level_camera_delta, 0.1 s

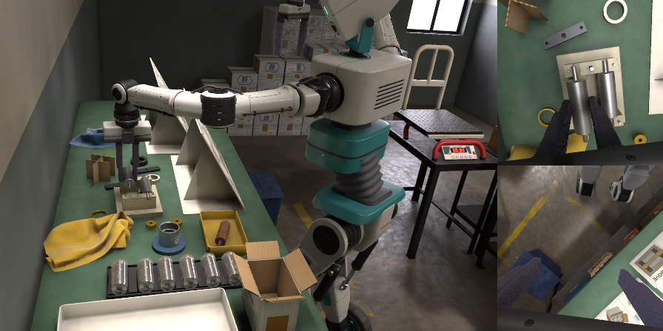R 187 372 1820, 0 100 0, -67 0 -74, 128. L -298 669 1267, 0 100 0, 95 0 30, 29. Base. Camera 769, 4 43 90, 100 -9 0

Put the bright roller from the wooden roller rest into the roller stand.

R500500500 L501500500500500500471 B500500500
